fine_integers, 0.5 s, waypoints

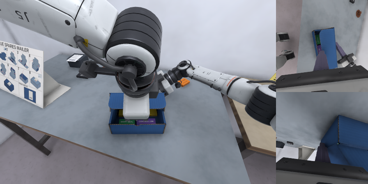R 582 -7 870, -12 81 -58, -99 -15 0, 0. L 397 2 1001, 40 0 -92, 92 0 40, 0. Base. Head 0 42. Camera 153 0 1291, 74 0 -67, 0 -100 0
58157,-690,87006,-17861,15324,9227,0,39743,225,100148,19944,19993,4095,0,0,0,0,-21,7332

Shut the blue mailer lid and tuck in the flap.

57927,-553,86931,-17934,15279,9321,0,41644,246,96353,20521,20526,3325,0,-31,6,4,-26,7331
